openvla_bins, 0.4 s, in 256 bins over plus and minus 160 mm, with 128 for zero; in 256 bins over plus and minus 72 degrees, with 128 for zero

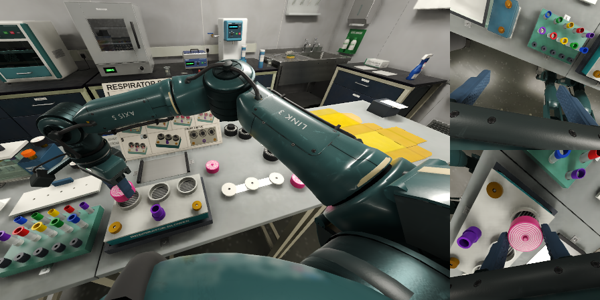R -287 107 413, -1 75 66, -92 -27 29, 53. L -531 131 170, 0 75 66, 90 -29 33, 110. Base. Head -26 41. Camera 476, 0 -75 -66

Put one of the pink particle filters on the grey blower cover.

127 135 133 128 128 128 110 128 128 128 128 128 128 255 128 128 128 128 128
